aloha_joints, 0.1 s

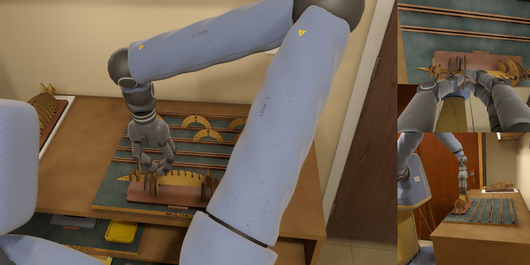R joints 128 23 -115 125 -67 23 -82, 587 -48 134, 2 -6 -100, 1 -100 6, 2, tips 0 -11 177, 15 13 178, -15 13 178. Torso joints 589. Base. Camera -147 -307 905, 75 14 -65, 15 -99 -4
[2.234, 0.399, -1.999, 2.187, -1.172, 0.400, -1.424, 0.01, 0.000, -0.011, 0.177, 0.015, 0.013, 0.178, -0.015, 0.013, 0.178, 0.589, 0.000, 0.000, 0.000]

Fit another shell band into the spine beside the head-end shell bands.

[2.256, 0.398, -1.998, 2.184, -1.170, 0.424, -1.427, 0.05, 0.000, -0.013, 0.176, 0.015, 0.016, 0.177, -0.015, 0.016, 0.177, 0.590, 0.000, 0.000, 0.000]
